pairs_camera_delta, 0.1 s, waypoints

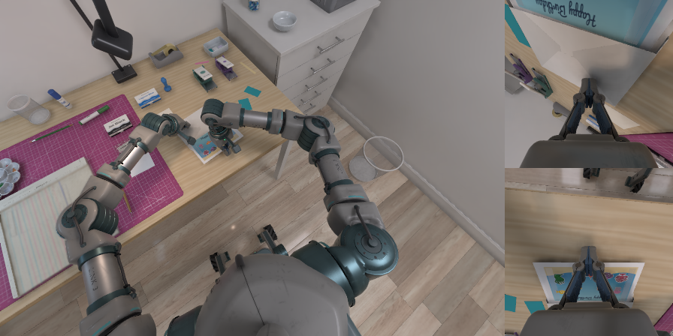R -103 -66 813, 8 47 88, -74 62 -27, 0. L -280 -182 852, 12 -22 97, -64 73 24, 0. Base. Camera 737, 0 -39 -92

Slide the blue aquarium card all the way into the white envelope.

R: position x=-22 y=-21 z=+13 rotation rx=-0.4 ry=+0.0 rz=+0.8 grip=+1 | L: position x=+0 y=+1 z=+3 rotation rx=-0.9 ry=+0.1 rz=+0.4 | base forward=+0 left=+0 turn_left=+0.0
